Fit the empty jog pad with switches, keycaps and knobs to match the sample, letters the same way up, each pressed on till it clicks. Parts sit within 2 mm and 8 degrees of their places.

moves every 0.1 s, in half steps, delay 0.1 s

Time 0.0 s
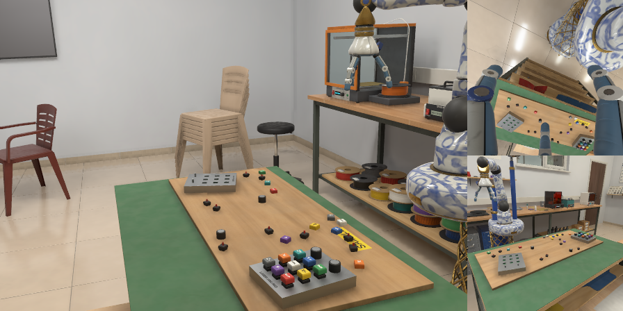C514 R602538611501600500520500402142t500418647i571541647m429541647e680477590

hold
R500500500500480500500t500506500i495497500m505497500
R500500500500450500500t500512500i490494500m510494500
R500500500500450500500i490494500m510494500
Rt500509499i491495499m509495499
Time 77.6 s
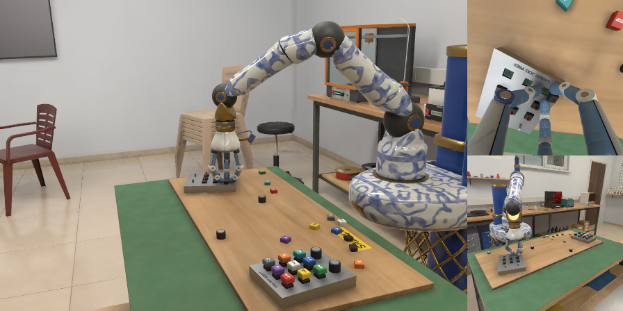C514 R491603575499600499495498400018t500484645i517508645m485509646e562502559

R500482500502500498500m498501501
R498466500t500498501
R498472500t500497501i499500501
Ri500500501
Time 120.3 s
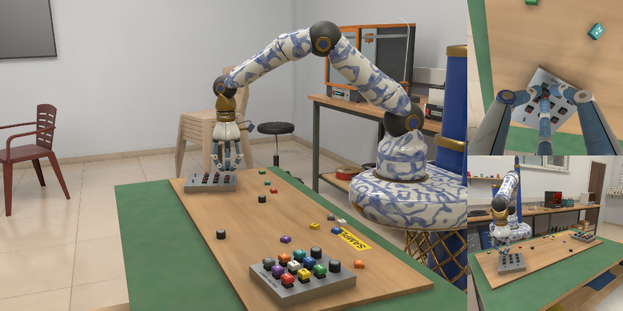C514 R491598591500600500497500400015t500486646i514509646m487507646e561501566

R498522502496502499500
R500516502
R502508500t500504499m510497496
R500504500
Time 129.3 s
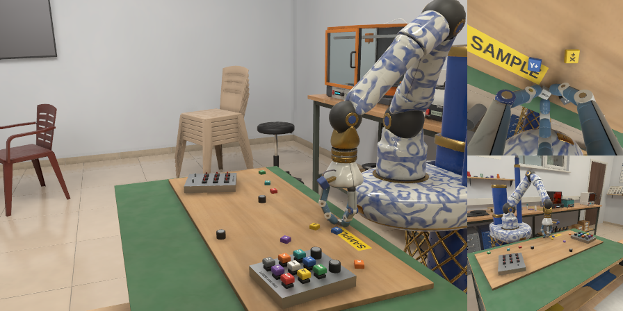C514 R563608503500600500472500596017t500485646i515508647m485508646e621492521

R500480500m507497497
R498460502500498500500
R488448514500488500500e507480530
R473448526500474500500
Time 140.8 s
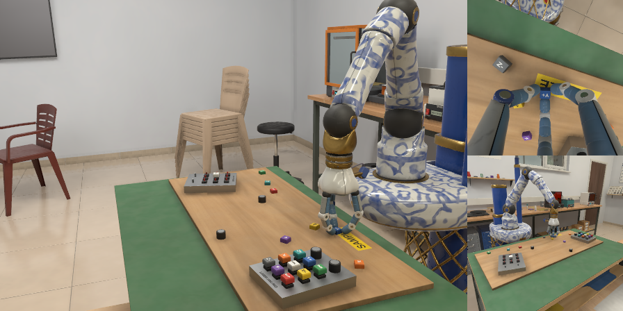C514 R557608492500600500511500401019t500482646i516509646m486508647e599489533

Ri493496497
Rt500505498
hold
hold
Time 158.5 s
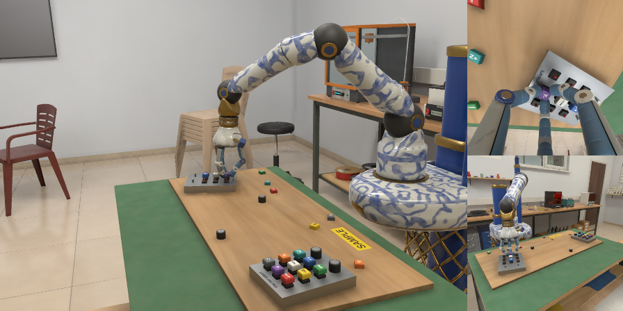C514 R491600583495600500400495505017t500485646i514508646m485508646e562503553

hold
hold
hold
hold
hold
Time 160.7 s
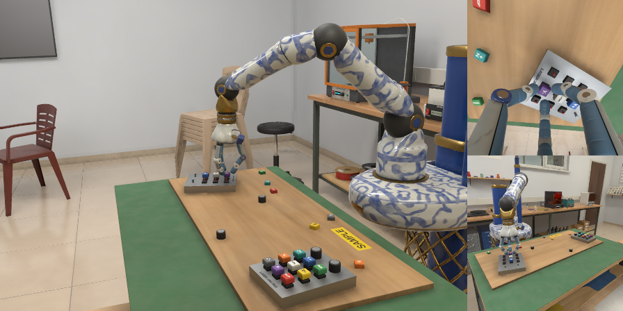C514 R491597583496600500400496505025t500480646i518511646m482510647e562503553

R545480451500472498500
R560492433500462498500e555462477
R572498419502454498500
R582500408503448496500
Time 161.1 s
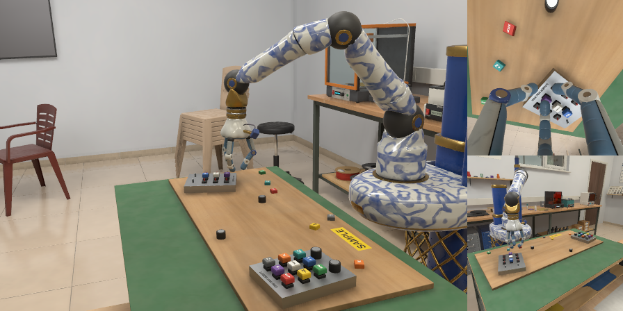C514 R500593573496600500401496485028t500478646i519511646m481511647e572495550

R585500403503446496500
R585500403501444496500
R587498401501444496500
R587500403500446498500
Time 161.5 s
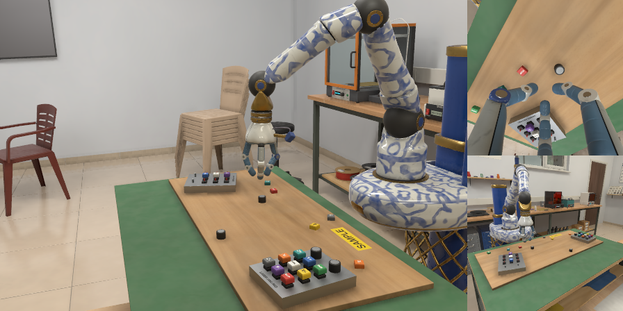C514 R518593553497600500415498448028t500478646i519511646m481511647e588486549

R587500401500444498500
R585500401501444496500
R585504403501446496500
R585512405501446496500
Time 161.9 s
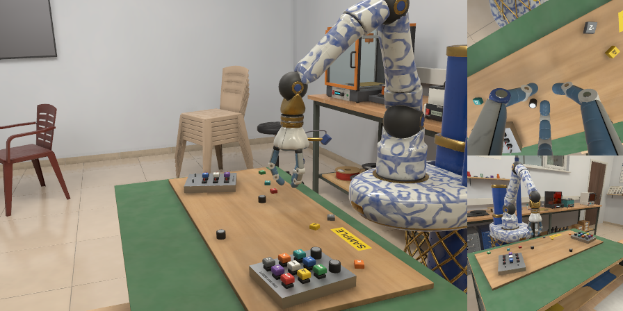C514 R537593533498600500443499418028t500478646i519511646m481511647e601481551

R575522415501452496500
R560530431498462498500
R545530451498472498500e505506472
R530522468498482498500
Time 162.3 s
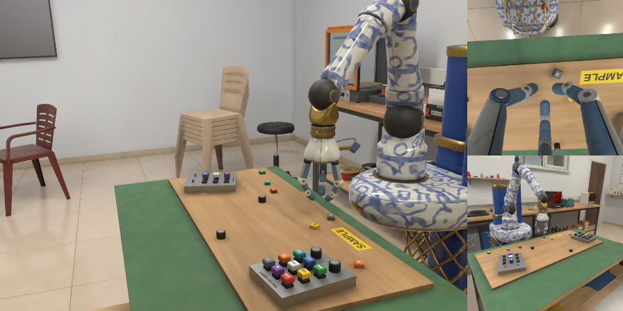C514 R554597515499600501475500403028t500478646i519511646m481511647e605481549

R515512482
R503504494498498500500
hold
hold
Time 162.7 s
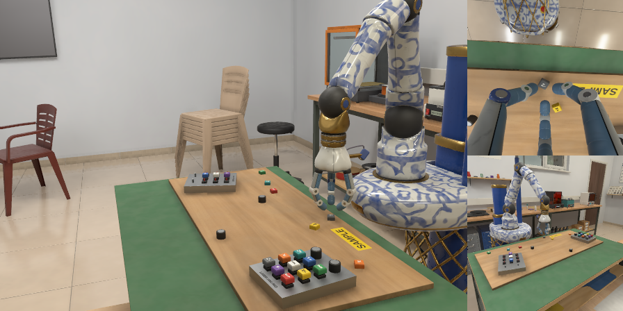C514 R558601511500600500483500401028t500478646i519511646m481511647e606482545

hold
R500512502500498500500
R502526502
R502530502
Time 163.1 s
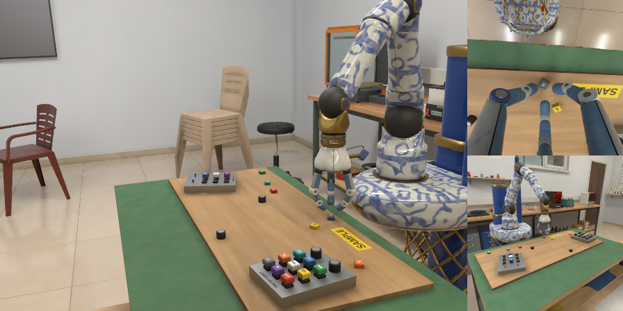C514 R558601511500600500484500401028t500478646i519511646m481511647e605482545

R500528500
R500522500
R500514500
hold
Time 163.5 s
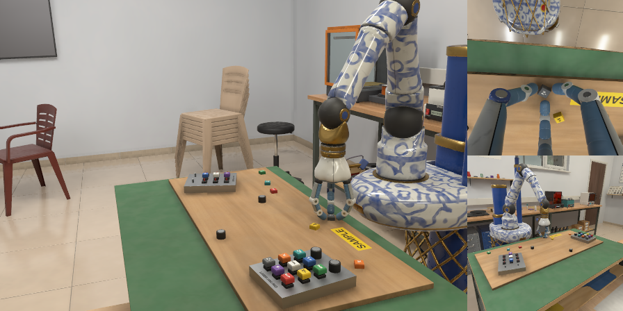C514 R558608511500600500484500401028t500478646i519511646m481511647e603484541

hold
R500502500t500502501i499499501m503499500
Rt500504500i497498500m505497500
Rt500505500
Rt500506500i496497500m505497500
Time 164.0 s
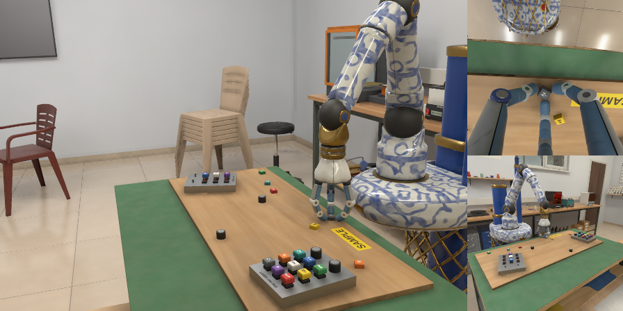C514 R558608511500600500484500401026t500479647i518511647m483510647e602484541

Rt500505500i496498500m505497500
Rt500501499i499499499m502499499
Rt500504498i494497497m506496497
Rt500505497i493496496m508496495
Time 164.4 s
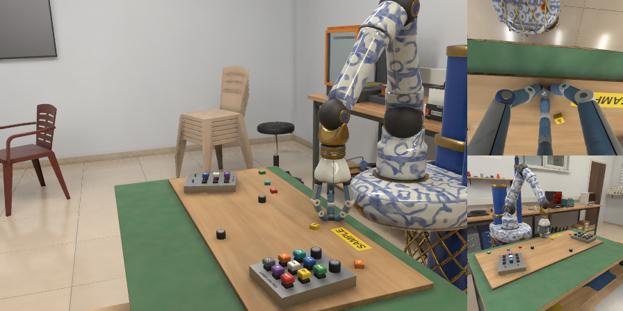C514 R558608511500600500484500401020t500483647i516509647m485508647e602484541

Ri492496497m508496496
hold
hold
R500482500
R500462502500502500500
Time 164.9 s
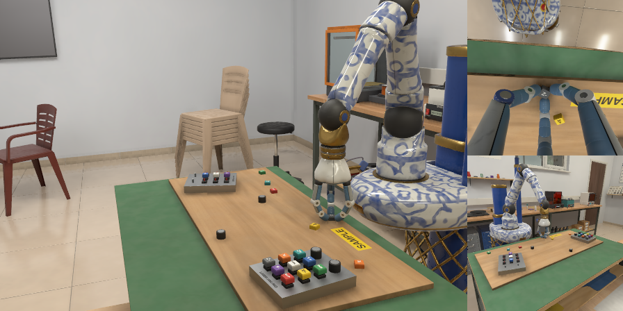C514 R558608511500600500484500401018t500483646i516509646m486507646e602484541

R492448511500512500500
R481446519500524500500
R467450529500540500500
R457460541500554498500
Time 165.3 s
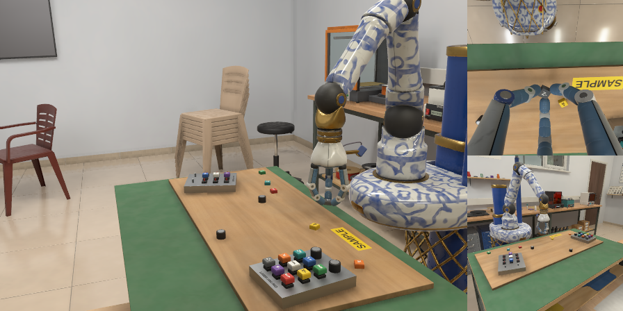C514 R555597514500600499472499404018t500483646i516509647m486507646e606481548

R449478550500568498500
R442494557500578500500
R437500560502580500500
R437500562502580500500e475512478
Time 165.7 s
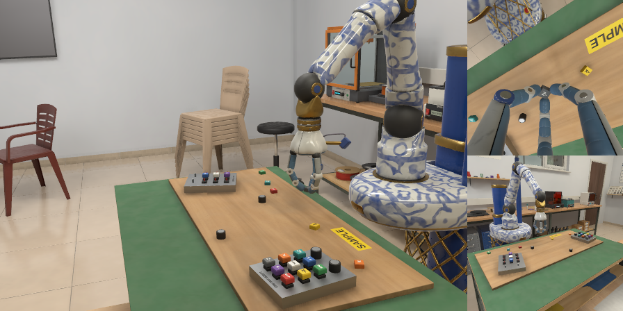C514 R543593525500600499428500431018t500483646i516509647m486507646e604481550

R439498561500580500500e473514477
R440500559500580502500
R439500561502580502500
R439500561502580502500
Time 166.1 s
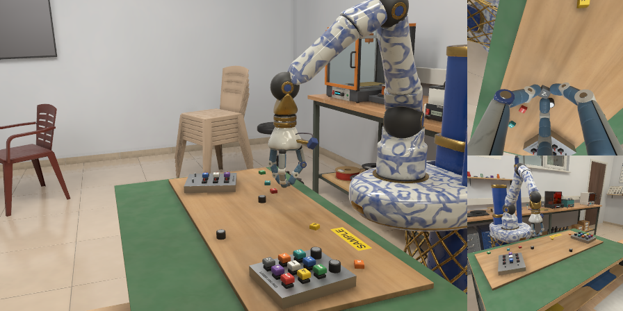C514 R530593537500600500401500484018t500483646i516509647m486507646e597484545

R439500561500580500500i492497496m507498497
R439500561500580500500
R439500561500578502500
R439498559500578502500e448536481
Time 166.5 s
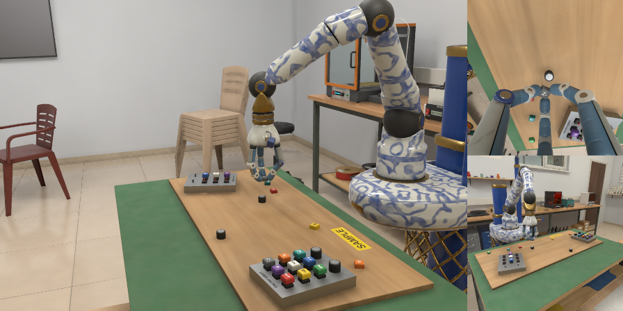C514 R517593550501600500409501543018t500483646i516509646m486508646e587489541

R439498561500580502500e444542483
R439500561502580502500
R439500561500580502500
R441500559500578502500
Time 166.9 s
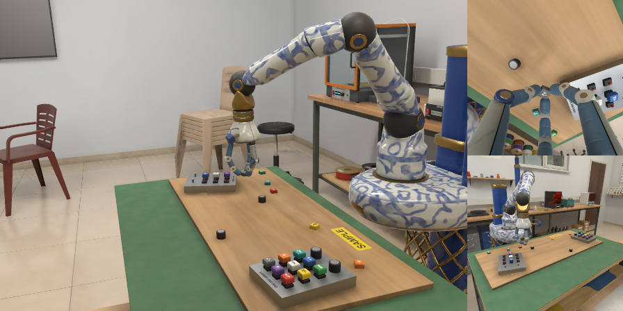C514 R503593563501600500449500586018t500484646i516509646m486508646e575498538

R449502550500568502500
R459504542500556502500
R471510530500542502500
R480516521500528502500
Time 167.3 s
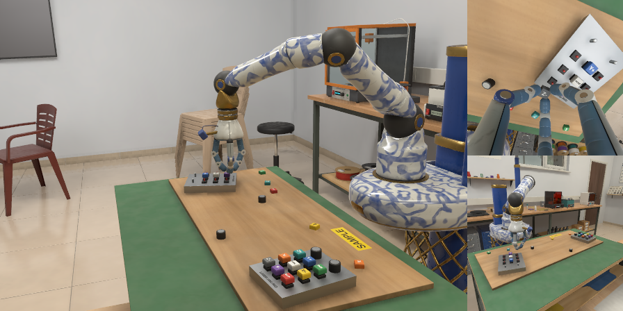C514 R493594573501600500495500600018t500484646i516509646m486508646e564507540

R490512511
R495506503
R500502500502500500500
hold
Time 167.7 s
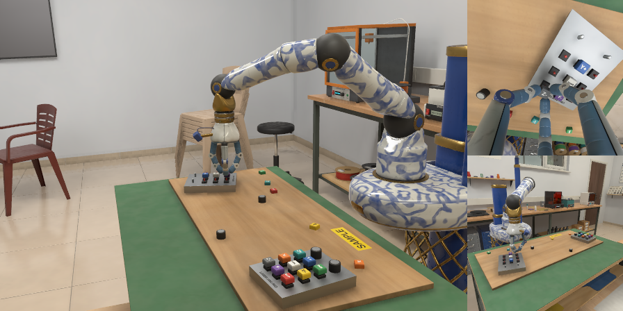C514 R491596575500600500503500600018t500484646i516509646m486508646e561510541

hold
R500500500
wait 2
R502506500501502504500
R504510501503504507500
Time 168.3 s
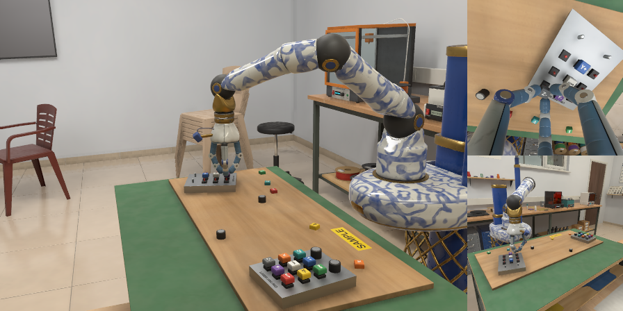C514 R491596575500600501503499600018t500484646i516509646m486508646e561510541

R502512500503504505500
R500512500
R500512500502500500500
R500510500
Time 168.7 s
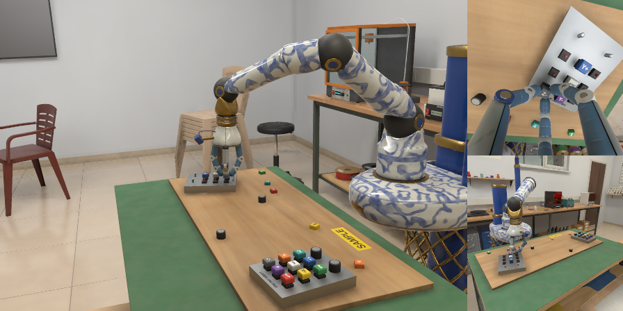C514 R491599575497600502506498600018t500484646i516509646m486508646e562510539

R500506500502500500500
hold
hold
R500506500504500499500t500507497i488495494m511495495
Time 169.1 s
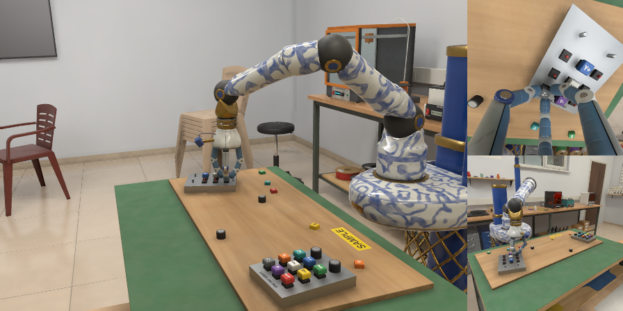C514 R491600575497600503506497600018t500484646i516509646m486508646e562510538

R500512498508500499500i487494493m512494494
R500514498
R500514500
R500514500
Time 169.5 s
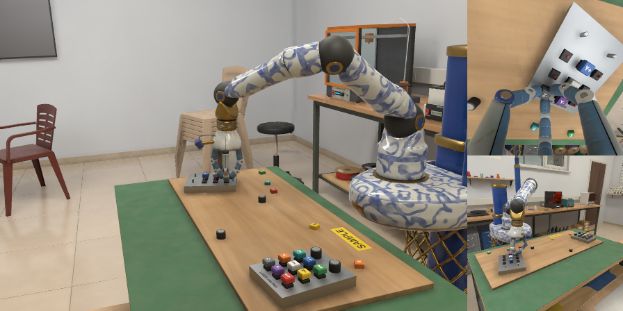C514 R491601575497600507506493600016t500485645i515509646m486508646e562511537

R500512500i487495494
R500504500498500500500e496506497
R500496502494500499500
R500494502494500499500
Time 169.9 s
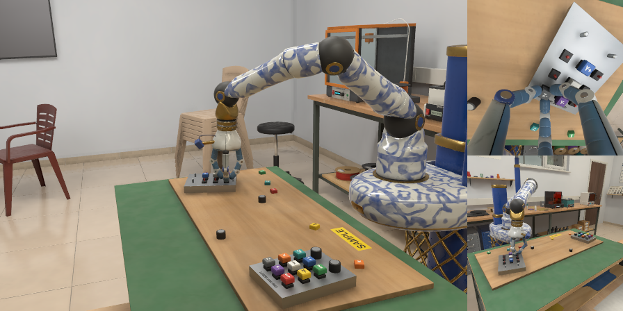C514 R491601575497600506506494600016t500485645i515509646m486508646e562512536

R500492502496500499500
hold
hold
Rt500507497i487496494m513496494
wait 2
Rt500504498i494498497m507497497
Rt500499500i500499500m500499500
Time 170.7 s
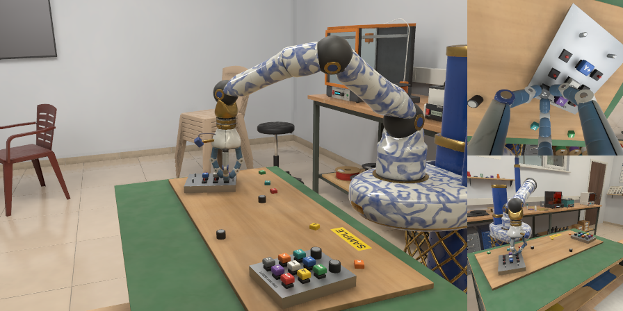C514 R491600575497600504506497600016t500484646i514509646m486508646e561511538

Ri501500500m499500500
Rt500498500i501501500m499501500
Rt500498500i501501500m499501500
Ri501501500
hold
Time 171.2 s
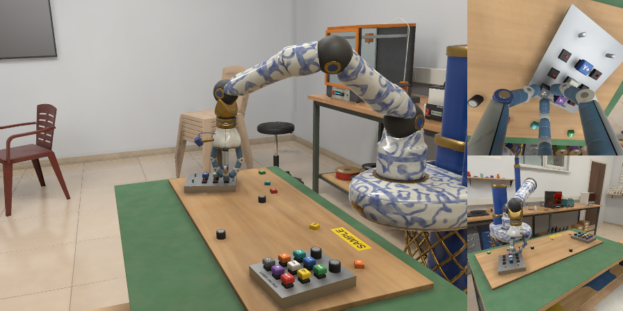C514 R491600575497600504506496600021t500481646i516509646m484508647e561511538

Rm498502500
Rt500499500
Ri501501501
hold
Rt500499501
hold
R500494500
R500482500
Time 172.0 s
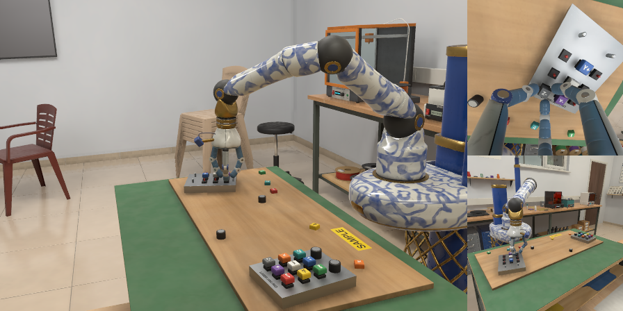C514 R491600575497600504506496600025t500480647i518510647m482510647e561511538

R507476497500494500500t500498500i501501500m499501500
R519478493500480500500
R534484489500464498500
R547492486501450496500i501500500
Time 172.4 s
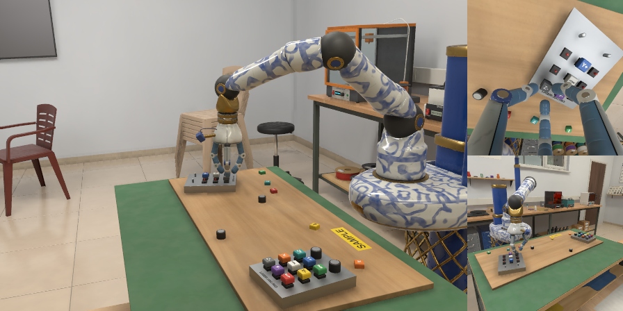C514 R493596574497600503499497600027t500478647i518511647m481510647e564508538

R560498480501434496500
R573500478499422496500
R579498475499416494500
R579498475501414494500e561450520
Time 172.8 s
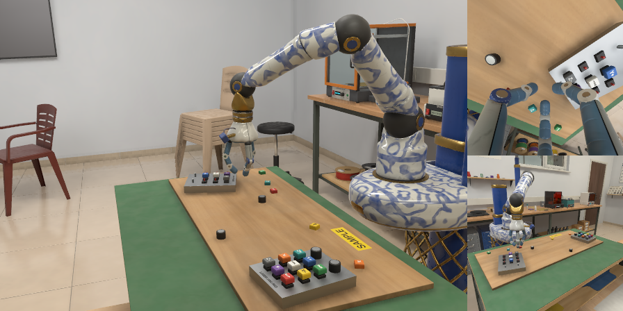C514 R505595570497600502454497589028t500478647i519511647m481511647e575497540

R575508476501420496500e553460521
R564522480499432496500
R547528484499448496500
R532526489500464498500
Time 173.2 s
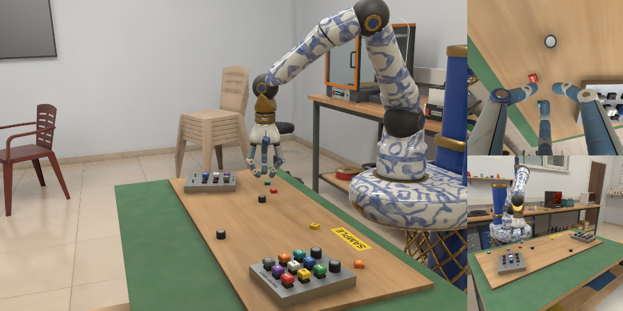C514 R521597565499600500413499548028t500478647i519511647m481511647e586488545

R521518493500478498500
hold
hold
hold
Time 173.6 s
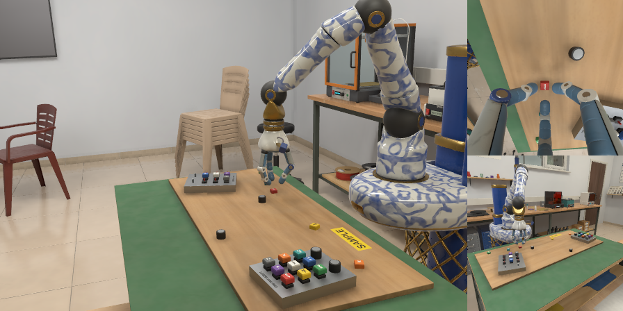C514 R526601564500600500405500531028t500478647i519511647m481511647e587487547

R500500500
hold
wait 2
R500514502
R502526502
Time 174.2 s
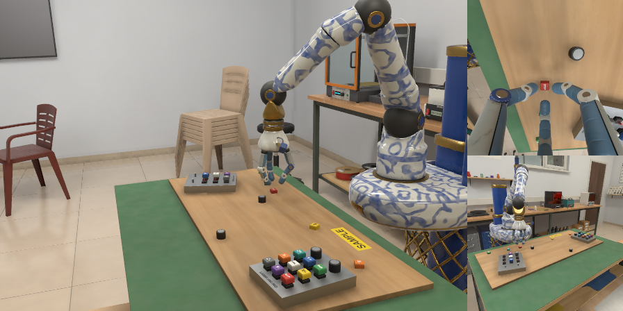C514 R526601564500600500405500532028t500478647i519511647m481511647e587487547

R502532502
R502530500
R500522500
R500514500
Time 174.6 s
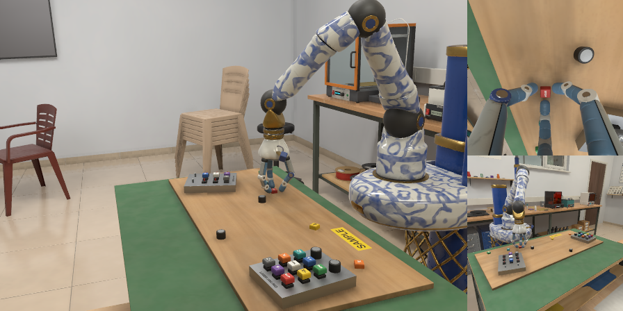C514 R526608564500600500405500532028t500478647i519511647m481511647e584489546

hold
hold
Rt500505500i495498500m505497500
hold
Rt500505500i495497500
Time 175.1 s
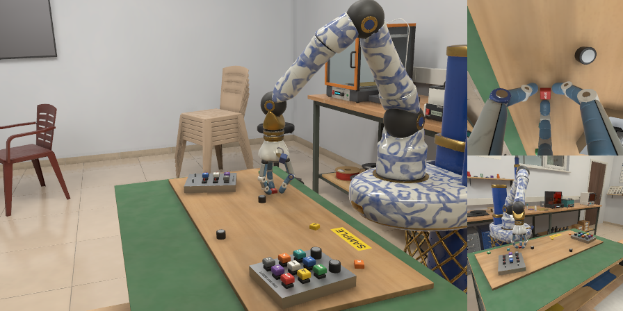C514 R527608564500600500405500532027t500478647i519511647m481511647e583490545

Rt500505500i495497500m505497500
Rt500502499i498498499m503498499
Rt500505497i494496496m507496496
R500506500t500506497i493496496m508496496
Rm507496496
